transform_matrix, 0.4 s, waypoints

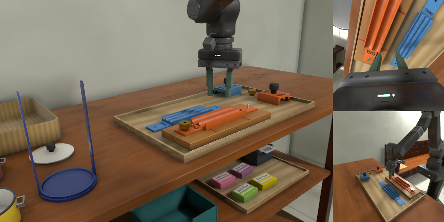R 605 -1 88, 0 1 -100, 81 58 1, 41. Camera -15 535 322, 81 -47 -33, -52 -86 -4
matrix: -0.583 0.813 0.002 0.605 0.813 0.583 0.009 -0.001 0.006 0.007 -1.000 0.088; gripper: 0.041

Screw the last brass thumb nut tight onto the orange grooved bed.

matrix: -0.962 0.273 0.000 0.645 0.273 0.962 0.007 -0.095 0.002 0.006 -1.000 0.087
